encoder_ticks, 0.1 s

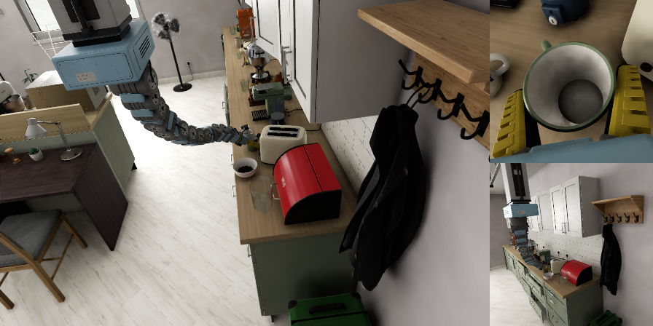R joints 14 11 8 8 -37 -10 -113, 653 -418 948, 41 -65 -64, -85 -53 0, 92. Torso joints 573. Base. Camera -945 -359 2041, 79 1 -62, -8 -99 -11
2205,2168,2134,2140,1629,1936,767,92,573,0,0,2048

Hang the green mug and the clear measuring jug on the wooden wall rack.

2203,2169,2134,2138,1621,1938,777,52,573,0,0,2048
